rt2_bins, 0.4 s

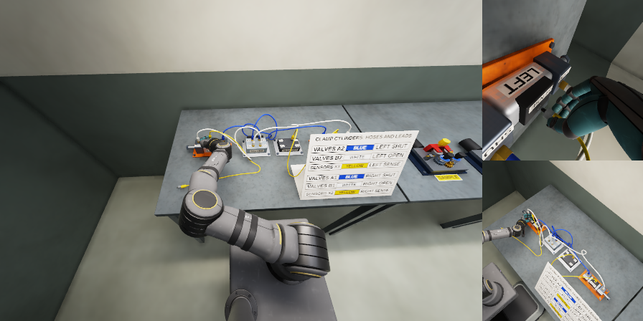R 595 283 945, 91 -12 -40, 7 99 -12, 7, tips 15 29 104, 20 49 105, 5 48 105. Base. Camera 13 156 1544, 59 -3 -81, -6 -100 0

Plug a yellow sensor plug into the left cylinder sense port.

0 128 128 129 121 142 128 255 127 127 128 128 128 127 128 129 129 128 128 128
